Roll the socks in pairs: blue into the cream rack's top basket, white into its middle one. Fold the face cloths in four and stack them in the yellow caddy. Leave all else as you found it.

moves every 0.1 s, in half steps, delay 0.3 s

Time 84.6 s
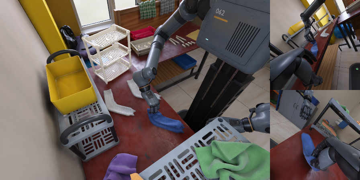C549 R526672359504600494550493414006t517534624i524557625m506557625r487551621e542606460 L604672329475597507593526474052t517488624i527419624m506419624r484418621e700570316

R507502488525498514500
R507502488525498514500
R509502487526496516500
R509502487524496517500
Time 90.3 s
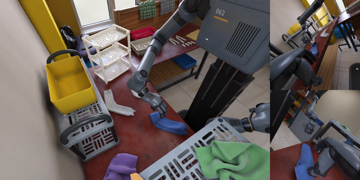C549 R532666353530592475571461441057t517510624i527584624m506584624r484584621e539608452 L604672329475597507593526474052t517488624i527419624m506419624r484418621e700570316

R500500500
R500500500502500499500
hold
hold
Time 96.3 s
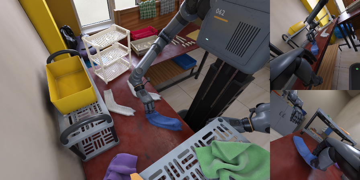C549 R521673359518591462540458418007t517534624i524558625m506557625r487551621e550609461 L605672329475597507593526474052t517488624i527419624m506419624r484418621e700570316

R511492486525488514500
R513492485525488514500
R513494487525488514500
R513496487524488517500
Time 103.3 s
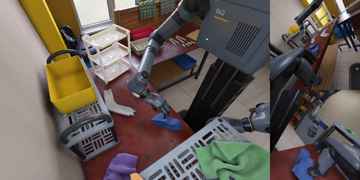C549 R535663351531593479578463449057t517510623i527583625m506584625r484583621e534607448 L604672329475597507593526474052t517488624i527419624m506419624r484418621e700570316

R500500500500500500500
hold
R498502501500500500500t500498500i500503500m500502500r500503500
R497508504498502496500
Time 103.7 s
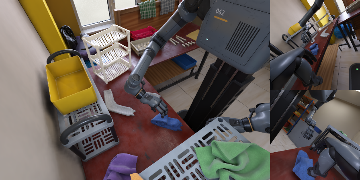C549 R533665352541587471571450450057t517510623i527583625m506584625r484583621e536608447 L604672329475597507593526474052t517488624i527419624m506419624r484418621e700570316

R498516505495504494500i500502500m500502500
R499528507494506492500
R502536508494506492500
R503538505495504494500
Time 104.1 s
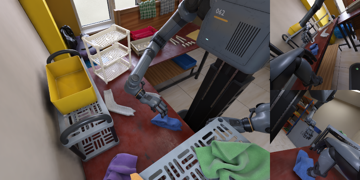C549 R533667352542585469569447450061t517508623i527586625m506585625r484586621e537609447 L604672329475597507593526474052t517488624i527419624m506419624r484418621e700570316

R503538501498502496500
R504530498
R505522497
hold
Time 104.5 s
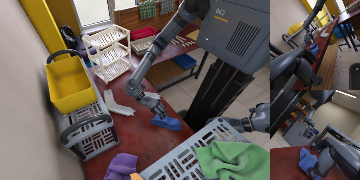C549 R534675353546582465564442450061t517508623i527586625m506586625r484586621e539611444 L604672329475597507593526474052t517488624i527419624m506419624r484418621e700570316

R500504500
Rt500498500
hold
Rt500503500i500497500m500497500r500497500
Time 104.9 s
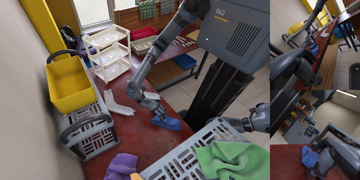C549 R534677353545582465565443450059t517510623i527586625m506586625r484586621e539612442 L605672329475597507593526474052t517488624i527419624m506419624r484418621e700570316

R502504499t500508500i499492500m500492500r501492500
Rt500512500i499488500m500488500r501488500
R502504499t500511500i499488500m500488500r501488500
R500504500t500510500i499488500m500488500r501488500
Rt500509500i499488500m500488500r501487500
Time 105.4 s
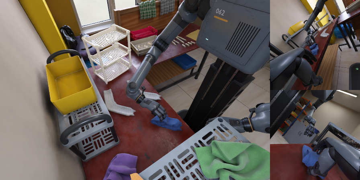C549 R534678352545582465565443450050t517514623i527581625m506581625r484581621e539612442 L604672329475597507593526474052t517488624i527419624m506419624r484418621e700570316

R502502499t500509500i499489500m500489500r501489500
R502504499t500508500i499494500m500494500r501494500
Rt500503500i500496500m500496500r500497500
R500502500t500503500
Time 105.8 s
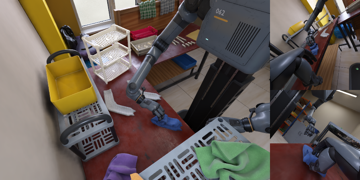C549 R534679352545582465565443450020t517527624i525564625m506564625r486564621e540612441 L604672329475597507593526474052t517488624i527419624m506419624r484418621e700570316

R500504500t500502499i500496499m500497499r501494500
Rt500507498i499494498m500496499r501492500
R500504500t501508497i499493498
R502504499t501506498i500495499m500497499
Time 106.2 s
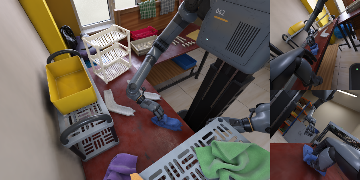C549 R534679352545582465565443450012t517532624i525560625m506561625r486560621e540612441 L605672329475597507593526474052t517488624i527419624m506419624r484418621e700570316

R502504499i500497499
Rt500503499
R500504500t500502500i500499500m500499500
Rt500501500
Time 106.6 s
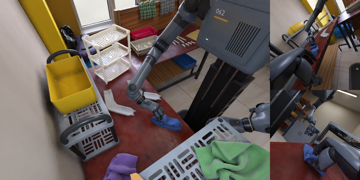C549 R535680352545582465565443450006t517534622i524557624m506558624r487554621e540612440 L604672329475597507593526474052t517488624i527419624m506419624r484418621e700570316

R500504500
R502504499t500501500r500499499
R502504499
Rt500500501i500499500
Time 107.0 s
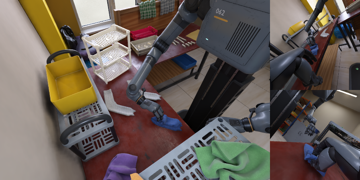C549 R535681352545582465565443450008t517534623i524557625m506559625r487554621e540612440 L604672329475597507593526474052t517488624i527419624m506419624r484418621e700570316

R500504500r500499500
hold
Rm500498500r500498500
hold
Ri500498500
Rm500497499r500499500
Ri500497499
Rr500499500
R500504500500502500500t499500500
R495504503
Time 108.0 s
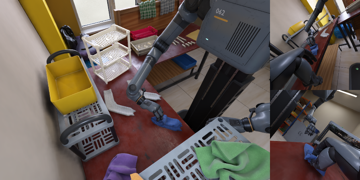C549 R535681352545582465565443450007t517534623i524557625m506558625r487551621e540613440 L605672329475597507593526474052t517488624i527419624m506419624r484418621e700570316

R488504508500504500500
R480502514500508500500
R471502519500510500500
R467498523500512500500
R469494522501510502500
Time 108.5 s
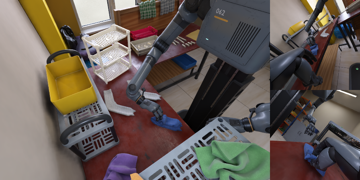C549 R534681353545582464564442449006t517535623i524557625m506558625r487551621e540612440 L605672329475597507593526474052t517488624i527419624m506419624r484418621e700570316

R476484519504508504500t500501500
R487472511510504511500
R496468504517500516500
R502470499520500519500
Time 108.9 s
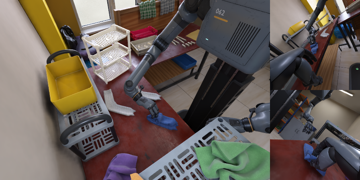C549 R527680357542582461560443444007t516533624i524557625m506557625r487550621e540612444 L604672329475597507593526474052t517488624i527419624m506419624r484418621e700570316

R504478496520498522500
R508484494520496522500
R510488493520496522500
R513490491520494523500
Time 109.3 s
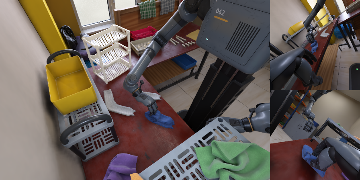C549 R525674358530591472565459436007t516533624i524556625m506557625r487550621e539608453 L605672329475597507593526474052t517488624i527419624m506419624r484418621e700570316

R515492490520492523500
R518494491520492522500
R517494489520492522500
R517496489520492522500
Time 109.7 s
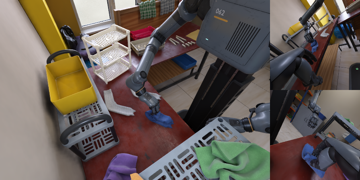C549 R527672357516597485572478435007t516533624i524556625m506557625r487550621e537606454 L604672329475597507593526474052t517488624i527419624m506419624r484418621e700570316

R517498489519492524500
R518500491519492524500
R515500490518492522500
R517500489518492522500
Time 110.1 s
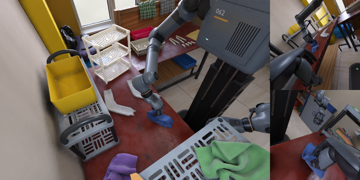C549 R530671356500600500578500437007t516533624i524556625m506556625r487550621e534605451 L604672329475597507593526474052t517488624i527419624m506419624r484418621e700570316

R516500492517492525500
R516502492517492525500
R516504492517492525500
R518504491517490525500
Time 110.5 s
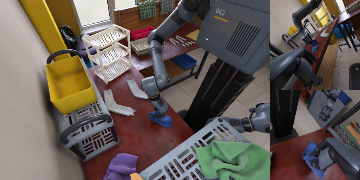C549 R533671354480597514579525444007t516533624i524556624m506556625r487550621e532606444 L604672329475597507593526474052t517488624i527419624m506419624r484418621e700570316

R518504491515490526500
R517504489515492526500
R520506490514492524500
R520508490514490524500
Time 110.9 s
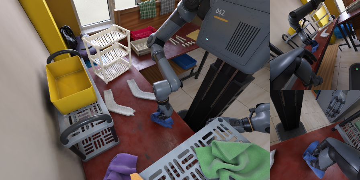C549 R536672353461589524576546454007t516533624i524556624m506556625r487550621e531608436 L604672329475597507593526474052t517488624i527419624m506419624r484418621e700570316

R521510492513490527500
R520510490513490527500
R520510490511492522500
R514508493508494516500
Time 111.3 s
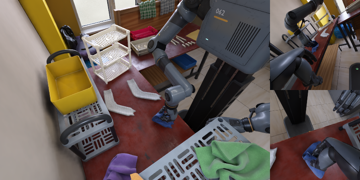C549 R539673351445578529569562463007t516533624i524556624m506556624r487550621e531609429 L604672329475597507593526474052t517488624i527419624m506419624r484418621e700570316

R508506498504496509500
hold
R500500500
hold
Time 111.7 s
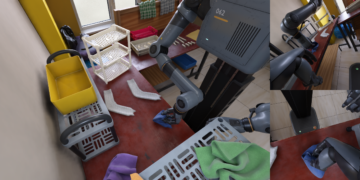C549 R542674349430564532559576473007t516533624i524556624m506556624r487550621e534610420 L605672329475597507593526474052t517488624i527419624m506419624r484418621e700570316

hold
R504500498
R506502495501502502500
R512504492502504504500
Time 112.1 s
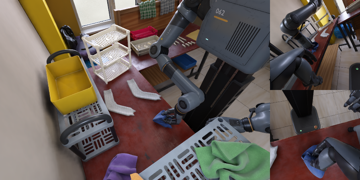C549 R543674349430564531559577474007t516533624i524556624m506556624r487550621e534610420 L604672329475597507593526474052t517488624i527419624m506419624r484418621e700570316

R513504491502504504500
R513504491502502504500
R508502494501502502500
hold
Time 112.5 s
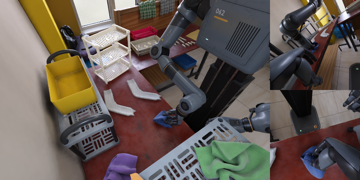C549 R544675348430563533557578473007t516533624i524556624m506556624r487550621e535611418 L604672329475597507593526474052t517488624i527419624m506419624r484418621e700570316

R502500499
hold
hold
R502498499i500499500
R504494498t500495500i501507501m500507501r499509502
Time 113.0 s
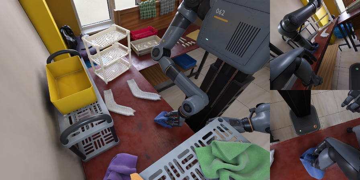C549 R546675347429562534556579473007t516533624i524556624m506556624r487550621e537612416 L604672329475597507593526474052t517488624i527419624m506419624r484418621e700570316

R507492496t500483501i502521502m500519502r498523502
R510490493t500475500i502525501m500529500r497532501
R513488491499500498500t500478499i502522499r498524499
R516486488496500493500i501514499m500514499
R517482489492500484500i501507499m500505499r499508498
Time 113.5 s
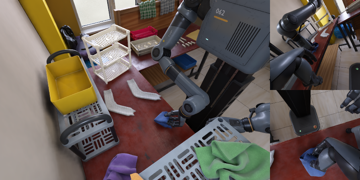C549 R547674347429562534556578473019t516528624i525563626m506563626r486559623e537612416 L604672329475597507593526474052t517488624i527419624m506419624r484418621e700570316

R515476490488500477500
R509474496486500471500
R500472500485502470500
R489472505485504470500
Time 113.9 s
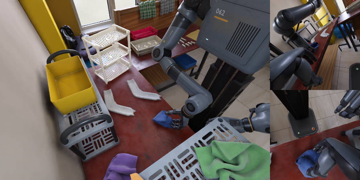C549 R551671344435569532562572470063t516506623i527586625m506587625r484585621e537612417 L605672329475597507593526474052t517488624i527419624m506419624r484418621e700570316

R482476509485506470500
R479478512486508471500
R479482512484510472500
R479484512484510472500
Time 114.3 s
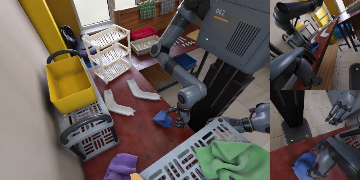C549 R551666344450583525574556463064t516506623i527587625m506587624r484587621e535612424 L605672329475597507593526474052t517488624i527419624m506419624r484418621e700570316

R479486512484508472500
R479490512484508472500
R479494512482508473500
R479496512482508473500
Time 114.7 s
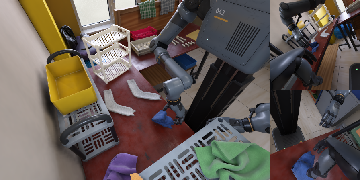C549 R548662346471594517581533452064t516506623i527587625m506587624r484587621e535611435 L604672329475597507593526474052t517488624i527419624m506419624r484418621e700570315

R480498514482508473500
R480502514482508473500
R479504512480510474500
R478504513480510474500
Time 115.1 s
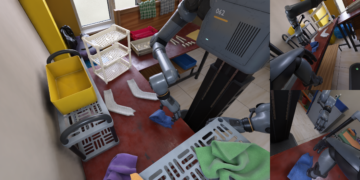C549 R544660348492600505583509445064t516506623i527587625m506587624r484587621e536609444 L604672329475597507593526474052t517488624i527419624m506419624r484418621e700570316

R480506514480508474500
R480510514480508474500
R480512514479508475500
R480514514479508475500
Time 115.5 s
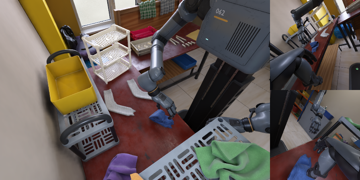C549 R540661351514598489578482440064t516506623i527587625m506587624r484587621e540609452 L604672329475597507593526474052t517488624i527419624m506419624r484418621e700570316

R482514513480508477500
R490510507488506486500
R496504502496502496500
hold
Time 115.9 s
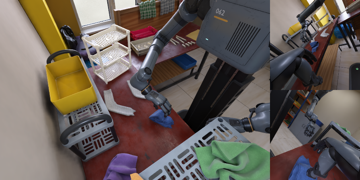C549 R537663353530592474570461440064t516506623i527587625m506587624r484587621e543609454 L604672329475597507593526474052t517488624i527419624m506419624r484418621e700570316

hold
R496504504497502495500t500498500i500502500m500502500r500502500
R488508512491504491500i500503500m500503500r500503500
R483514520487506487500
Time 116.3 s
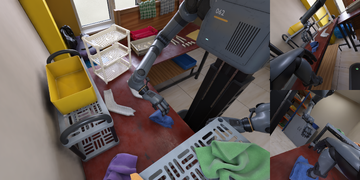C549 R535664354535588468565453441064t516506623i527587625m506587624r484587621e544610454 L604672329475597507593526474052t517488624i527419624m506419624r484418621e700570316

R479522521485506483500
R479528521483506484500
R483530515484506486500
R491534509490504489500
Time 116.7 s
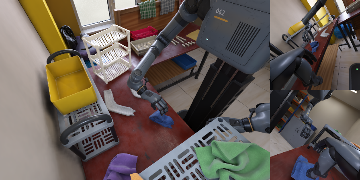C549 R533666356540583461559444442069t516504623i527589625m506590624r484590621e546611453 L604672329475597507593526474052t517488624i527419624m506419624r484418621e700570316

R497534504
R502528499
R505520497
R503510496
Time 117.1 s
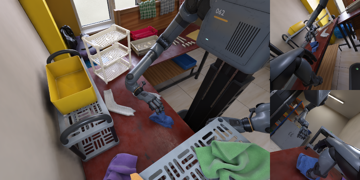C549 R530673359546574452551433447069t516504623i527589625m506590624r484590621e546613448 L604672329475597507593526474052t517488624i527419624m506419624r484418621e700570316

hold
Rt500498500
Rt500497500
R502502499t500503500i500498500m500497500r500496500
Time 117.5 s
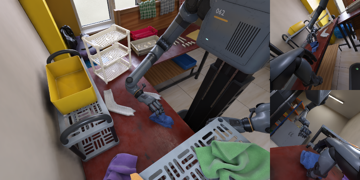C549 R530676358546574452552433446067t517506623i527589625m506590624r484590621e546614447 L605672329475597507593526474052t517488624i527419624m506419624r484418621e700570316

R502504499t500509500i499492500m500491500r501491500
R502506499t500512500i499489500m500488500r501487500
R501504497t500512500i499489500m500488500r501488500
R501502497t500510500i499489500m500488500r501488500
R502504499t500509500i499488500m500488500r501488500
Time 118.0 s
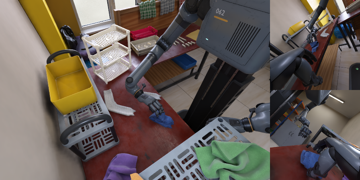C549 R531676358546575452552434446062t517508623i527587625m506587624r484586621e546614447 L604672329475597507593526474052t517488624i527419624m506419624r484418621e700570316

Rt500509500i499487500m500488500r501489500
R500504500t500509500i499489500m500490500r501490500
R500504500t500509500m500495500r500496500
R502504499t500503500m500497500r500497500
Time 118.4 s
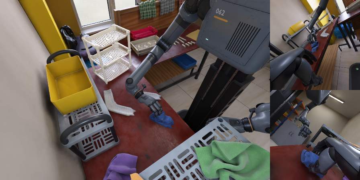C549 R531677358546574452552433446034t517522624i526572625m506571625r485571621e546614446 L604672329475597507593526474052t517488624i527419624m506419624r484418621e700570316

R502504499t500503500
R501504497t500503499i500496499m500498500r501493500
R501504497t501507498i499493498m500497499r501493500
R502504499t501510497i499492498m500496499r501493500
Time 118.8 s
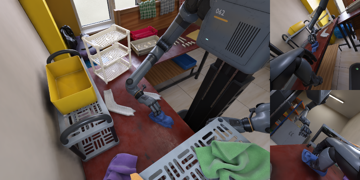C549 R531678358546574452552433446015t517531624i525562625m506562625r486563621e546614445 L604672329475597507593526474052t517488624i527419624m506419624r484418621e700570316

R502504499t501507498
R502504499i500496499
R502504499t501504499
R502504499t500502500i500497500r500499500
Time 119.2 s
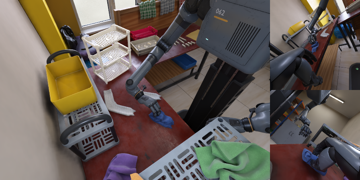C549 R531679358546574452552433446008t517534623i524558624m506560624r487555621e546614445 L604672329475597507593526474052t517488624i527419624m506419624r484418621e700570316

R502506499t500501500i500498500m500499500
Rr500499500
R502504499r500498500
R501506497t500501500
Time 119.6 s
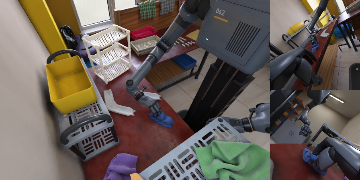C549 R531680357546574452552433446008t517533623i524558625m506559624r487554621e546615444 L604672329475597507593526474052t517488624i527419624m506419624r484418621e700570316

R501506497
hold
hold
R494504505
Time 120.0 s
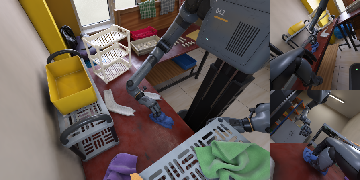C549 R532681357546574452552433446009t517533623i524558625m506559624r487553621e546615443 L605672329475597507593526474052t517488624i527419624m506419624r484418621e700570316

R487504511500502500500
R479500517500504500500t500499500
R473498522500504500500
R475490521504504503500
R482484513508502507500
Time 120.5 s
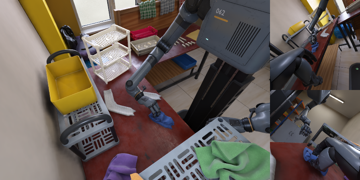C549 R531681358546574451551433446008t517534623i525558625m506559625r487552621e546615443 L605672329475597507593526474052t517488624i527419624m506419624r484418621e700570316

R494480505515500513500
R504478496520498517500
R509480491521498521500
R509486491522496522500i500499500
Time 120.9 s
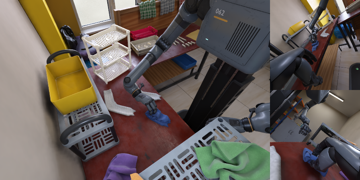C549 R526679362543577453551436443010t517532623i524557625m506559624r487552621e545613447 L604672329475597507593526474052t517488624i527419624m506419624r484418621e700570316

R511488490521496521500
R512488488521496521500
R513490487521496521500
R513492487521496521500e483490506
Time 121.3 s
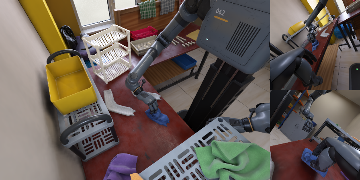C549 R527676361532589466561454435010t517531623i524557625m506559624r487552621e545611454 L605672329475597507593526474052t517488624i527419624m506419624r484418621e700570316

R516494488522496522500
R516494488522496522500
R515494486521496521500
R515496486520496522500
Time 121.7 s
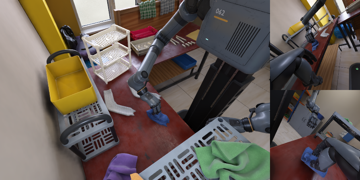C549 R529674359516598485569478431010t517531623i524557625m506559624r487552621e542608456 L605672329475597507593526474052t517488624i527419624m506419624r484418621e700570316

R515498486520496523500
R518500487520496523500
R517500485520496522500
R516500488520496522500
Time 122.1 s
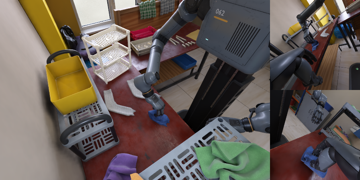C549 R532673357502600499573498431010t517531623i524557625m506558624r487552621e540608453 L604672329475597507593526474052t517488624i527419624m506419624r484418621e700570316

R516502488520494523500
R518502487520494523500
R517502485520496523500
R515502486520496523500
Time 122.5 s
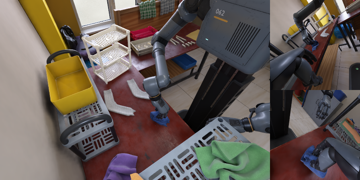C549 R535673354482597515573523436009t517532623i524557625m506558624r487552621e538610445 L604672329475597507593526474052t517488624i527419624m506419624r484418621e700570316

R518504487520496522500
R518504487520494522500
R519504484519494524500
R519506484519496524500
